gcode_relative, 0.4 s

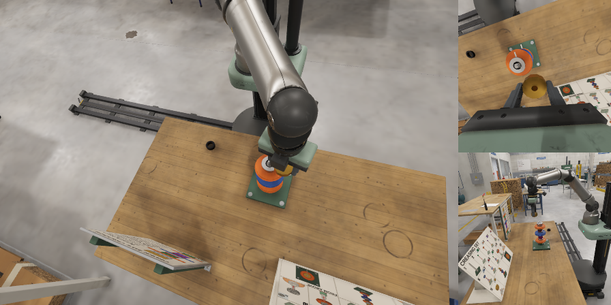R 586 259 1102, 0 0 -100, 19 98 0, 48. Base. Camera 801 280 1632, -36 -28 -89, -33 93 -16

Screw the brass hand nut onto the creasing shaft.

G91 G1 X-16.4 Y-20.8 Z13.2 A0.0 B0.2 C16.8 S37.8
